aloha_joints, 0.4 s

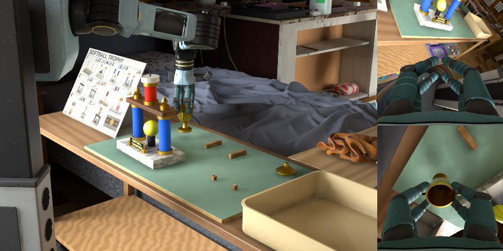R joints 60 65 -75 84 79 -76 -156, 483 -403 121, 0 0 -100, -100 9 0, 38, tips 19 -26 130, 19 28 131, -19 26 130, -19 -25 130. L joints 44 69 -97 126 -59 22 -145, 250 52 127, -7 -87 -50, -85 -21 49, 5, tips 19 11 131, 19 -10 131, -19 -12 131, -19 11 131. Torso joints 778. Base. Camera -1317 -537 654, 95 6 -31, 7 -100 0
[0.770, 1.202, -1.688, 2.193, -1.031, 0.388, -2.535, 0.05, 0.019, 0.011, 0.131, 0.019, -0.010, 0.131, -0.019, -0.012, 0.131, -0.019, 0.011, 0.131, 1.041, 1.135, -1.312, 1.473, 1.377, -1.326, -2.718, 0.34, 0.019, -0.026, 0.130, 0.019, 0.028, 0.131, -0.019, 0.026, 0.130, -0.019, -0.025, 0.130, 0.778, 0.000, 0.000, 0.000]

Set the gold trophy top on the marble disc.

[0.769, 1.203, -1.687, 2.193, -1.031, 0.387, -2.535, 0.05, 0.019, 0.011, 0.131, 0.019, -0.011, 0.131, -0.019, -0.011, 0.131, -0.019, 0.011, 0.131, 1.177, 1.258, -1.202, 1.687, 1.455, -1.574, -2.609, 0.21, 0.018, -0.013, 0.126, 0.019, 0.005, 0.124, -0.019, 0.005, 0.123, -0.019, -0.003, 0.123, 0.778, 0.000, 0.000, 0.000]
